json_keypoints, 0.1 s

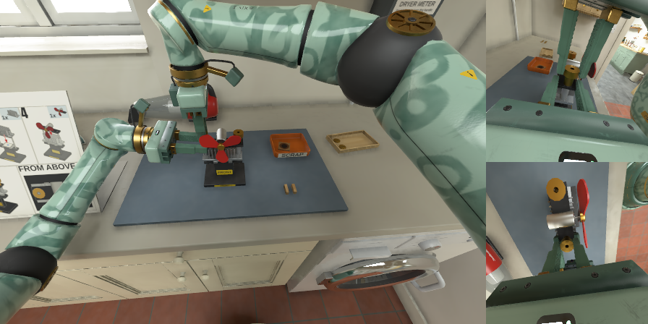R 517 62 1089, 0 0 -100, -100 -4 0, 24. L 518 65 1053, -2 -99 -14, -100 2 1, 32. Base. Head -5 46. Camera 155 -6 1353, 69 -6 -72, -8 -100 0
{"right": {"points": [517.5, 62.5, 1208.6, 539.2, 63.0, 1088.5, 495.3, 61.4, 1088.6]}, "left": {"points": [520.4, 184.2, 1069.1, 492.1, 65.8, 1053.0, 543.7, 64.8, 1052.5]}, "base": [0.0, 0.0, 0.000], "head": [-0.080, 0.802]}

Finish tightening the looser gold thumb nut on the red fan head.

{"right": {"points": [517.2, 62.9, 1208.5, 526.8, 61.6, 1088.5, 506.9, 63.5, 1088.5]}, "left": {"points": [518.8, 184.5, 1069.5, 508.3, 65.6, 1053.4, 528.3, 65.6, 1053.2]}}
